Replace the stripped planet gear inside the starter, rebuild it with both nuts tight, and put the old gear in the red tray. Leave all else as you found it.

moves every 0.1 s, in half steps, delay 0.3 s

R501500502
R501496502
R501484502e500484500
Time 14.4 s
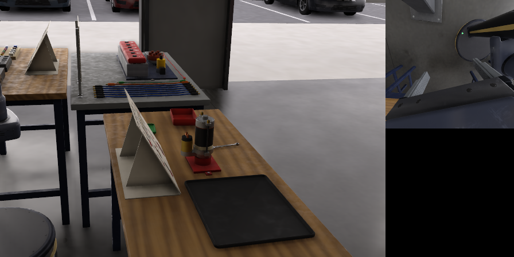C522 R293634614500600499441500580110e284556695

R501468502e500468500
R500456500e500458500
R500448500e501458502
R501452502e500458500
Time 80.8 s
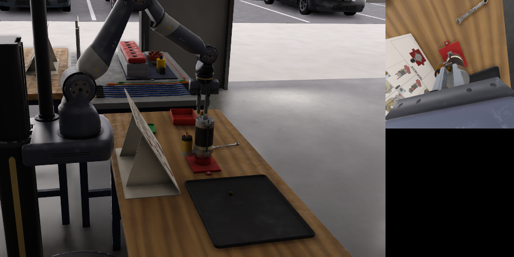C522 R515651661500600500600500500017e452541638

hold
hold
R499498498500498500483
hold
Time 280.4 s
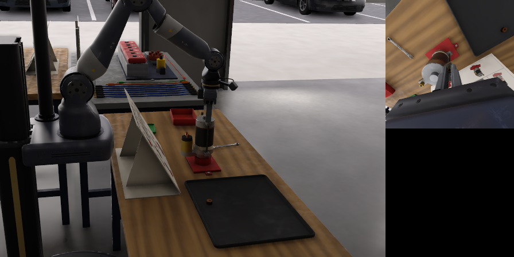C522 R520651639499600500492500400009e454540629

R499500498498606501500
R499500498498606501500
R497500499498606501500
R497500499498606501500
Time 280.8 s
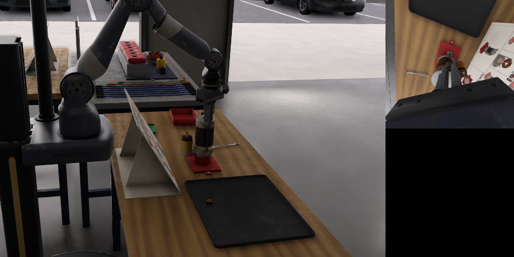C522 R520651639500600501428500431009e454540628

R497500497498608501500
R497500497498606501500
R497500497498606501500
R497500497498608501500
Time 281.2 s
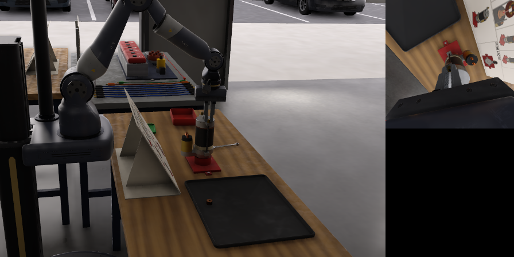C522 R520651639500600500400500504009e454540629

R495500498500606500500
R495498498500606500500
R495498498499606503500
R495500498499606503500
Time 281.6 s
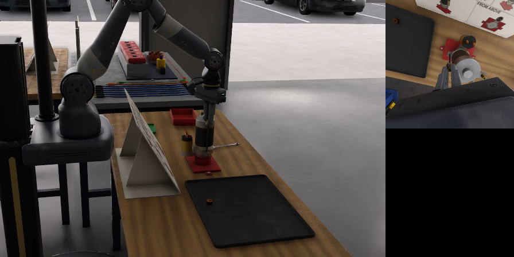C522 R520651639501600500434500575009e454540629

R496500500501608502500
R496500500500606500500
R496500500500606500500
R494500501501608502500
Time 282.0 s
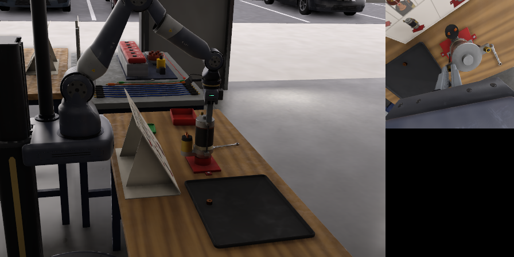C522 R520651639501600500508500600009e454540629

R494498501501606502500
R496500500500606500500
R496500502498604501500
R496500502501606502500
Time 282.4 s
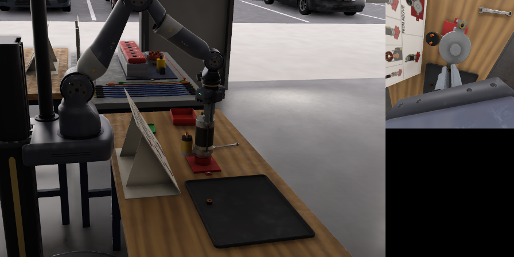C522 R520651639501600500578500563009e454540629

R496500502500606500500
R496500502500604500500
R496498502500578500500
R496498502500536500510
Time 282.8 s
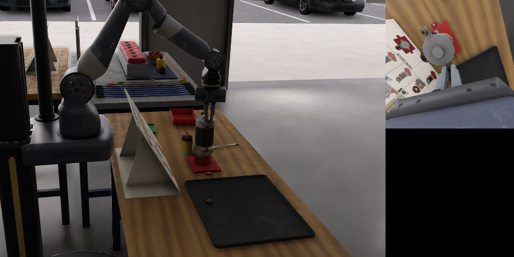C522 R520651639500600500599500488009e454540629

R498498501501508502508
hold
hold
hold
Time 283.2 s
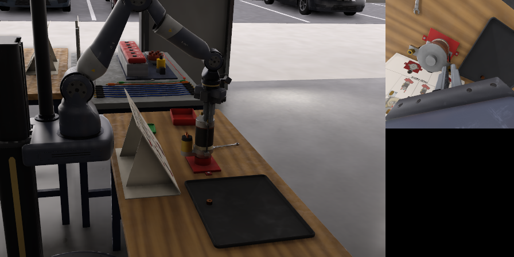C522 R520651639500600499584499445009e454540629

hold
hold
hold
R497500499
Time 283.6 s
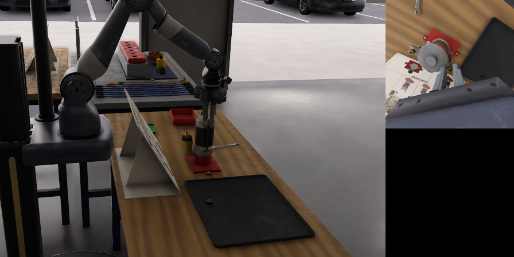C522 R520651639499600500584500446017e455540629

hold
R498500501500472500500
R500498500502430499500
R499498498502402499500
R499498498502394499500
R497500499500394500500
R497500499500394500500
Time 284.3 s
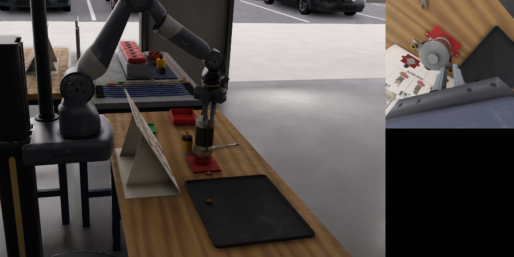C522 R520651639500600500595500468017e455541629

R497498499502394499500
R499498498502392499500
R499500498502394499500
R500500500500394500500
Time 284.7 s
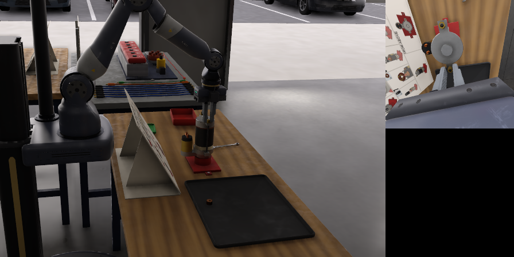C522 R520651639500600499589500546017e454540629

R499498498500394500500
R497498499500394500500
R497498499502392499500
R500500500502392499500
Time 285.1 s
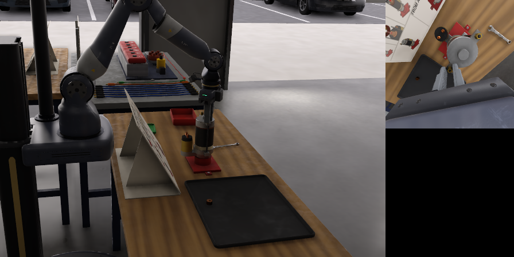C522 R520651639500600500528500596017e454540629

R499500498500394500500
R499498498500394500500
R498498501500394500500
R497498499502392499500
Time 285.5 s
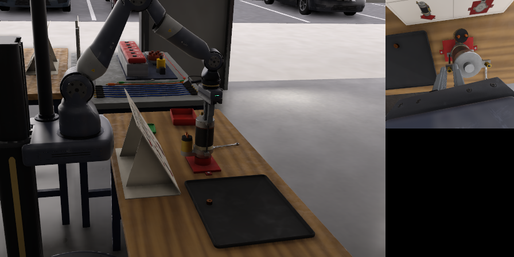C522 R520651639500600500451500587017e454540628

R497500499502396499500
R499500498500396500500
R499500498500392500500
R499498498500392500500
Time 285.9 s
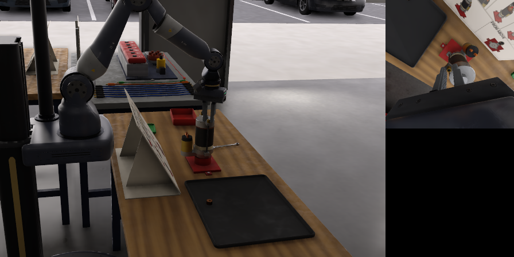C522 R520651639500600500403500524017e454540629

R497498499502392499500
R498498501502396499500
R499498498500394500500
R499500498500394500500
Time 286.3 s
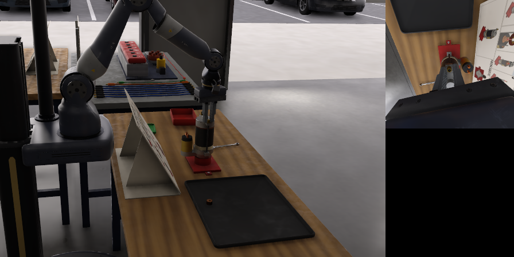C522 R520651639500600500416500447017e455540629

R497500499502420499500
R497498499502464499500
hold
hold
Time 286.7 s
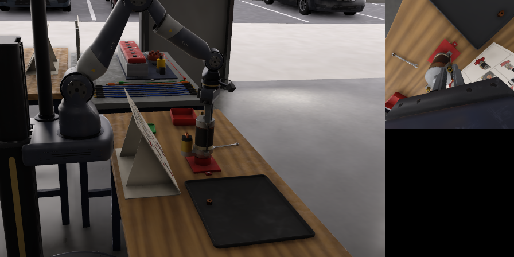C522 R520651639500600500479500402017e455540629

R500500500500500500483
hold
hold
hold
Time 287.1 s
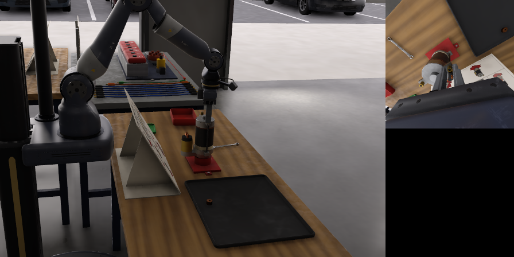C522 R520651639500600500495500400017e454540628

R497498499500502500500
R497498499500528500500
R497498499500572500500
R497498499498598501500
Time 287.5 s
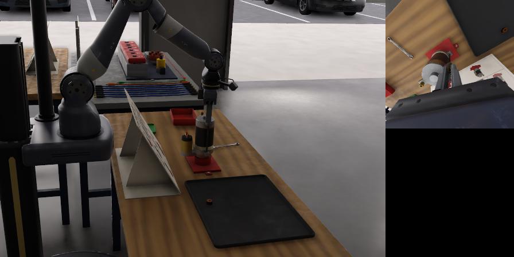C522 R520651639500600500495500400009e455540629

R497498499498604501500
R497498499500608500500
R497498499500608500500
R497498499498606501500
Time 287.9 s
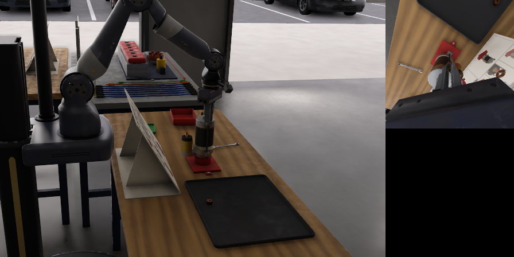C522 R520651639500600500444500417009e454540629

R497498499498606501500
R497498499498606501500
R497498499500608500500
R497498499500606500500
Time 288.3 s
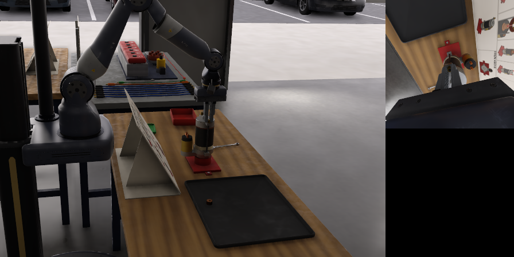C522 R520651639500600500401500483009e454540629

R497498499500608500500
R496498500500606500500
R496498500500606500500
R496498500501606502500
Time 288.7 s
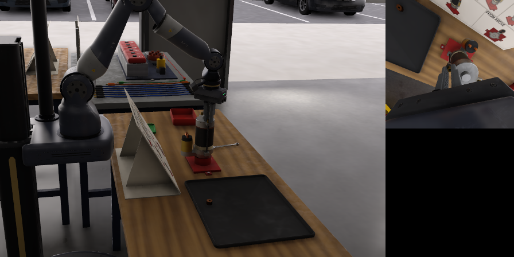C522 R520651639501600500420500560009e454540629

R496498500501606502500
R496498500501606502500
R496498500498608501500
R496498500498608501500
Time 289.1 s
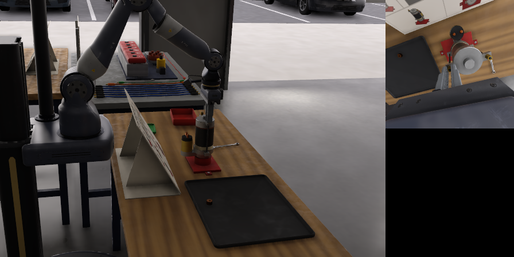C522 R520652639501600500488500599009e454540629

R496498500500606500500
R496498500500606500500
R496498500500606500500
R496498502500608500500
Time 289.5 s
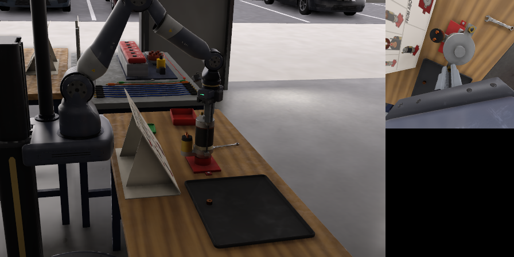C522 R520652639500600499563500577009e454540629

R496498502500606500500
R496498502500606500500
R496498502500606500500
R496498502500580500500
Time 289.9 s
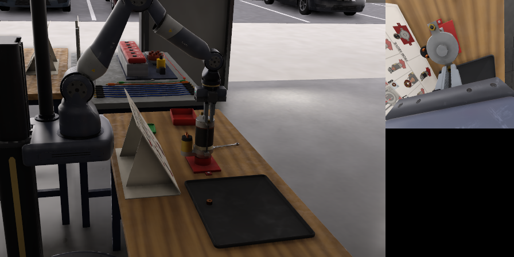C522 R520652639500600499600500508009e454540629

R496498502500536500510
R498498501500508500508
hold
hold
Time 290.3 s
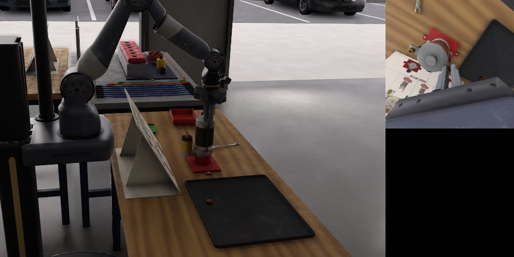C522 R520652639500600499584500446009e454540629

R497500499
hold
hold
hold
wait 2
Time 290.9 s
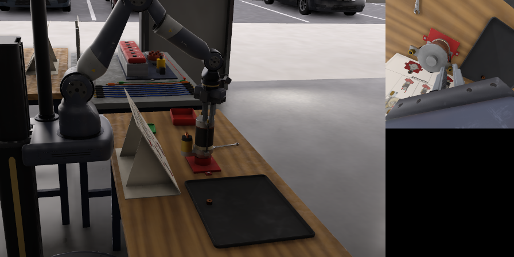C522 R520652639500600499584500445017e454540629

R499498498
hold
R499500498
R499500498
hold
R499498498502490499500
R499498498502450499500
R497498499500412500500
R498500501500396500500
R498500501500394500500
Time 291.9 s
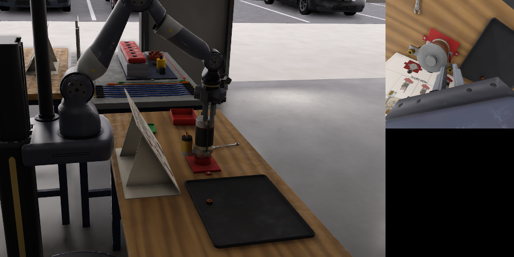C522 R520652639500600500585500448017e454540629

R499500498500394500500
R499498498503394501500
R499498498503394501500
R499498498500394500500
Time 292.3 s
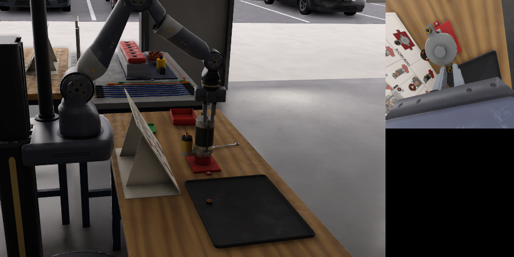C522 R520652639500600499598500518017e454540629

R497500499500394500500
R498500501502392499500
R497500499502392499500
R499498498500392500500
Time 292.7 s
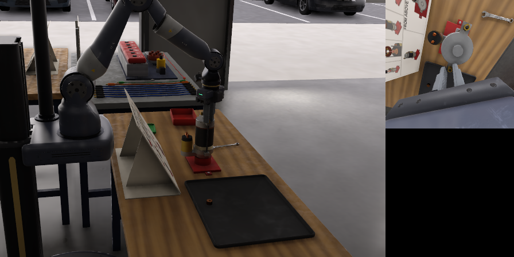C522 R520652639500600500556500583017e455540629

R499498498500394500500
R499498498502394499500
R497498499502394499500
R497498499500392500500
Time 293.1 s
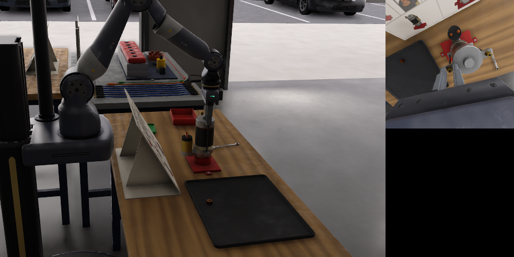C522 R520652639500600500479500598017e455540629

R500500500500394500500
R500500500500394500500
R497500499502394499500
R497498499502394499500
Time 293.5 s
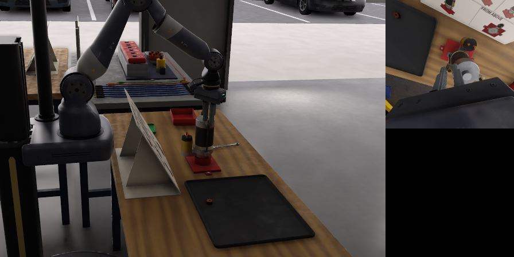C522 R520652639500600500415500552017e454540628

R499498498502392499500
R499498498500394500500
R497500499500396500500
R497500499502394499500
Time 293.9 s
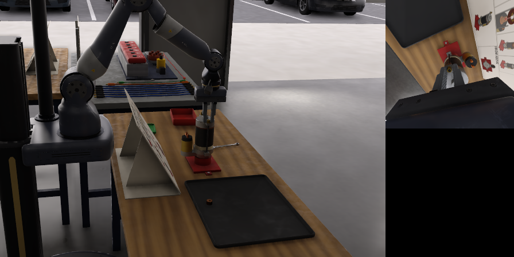C522 R520652639500600500403500475017e455540628

R499498498502392499500
R499498498502402499500
R498498501500442500500
R497500499500482500500
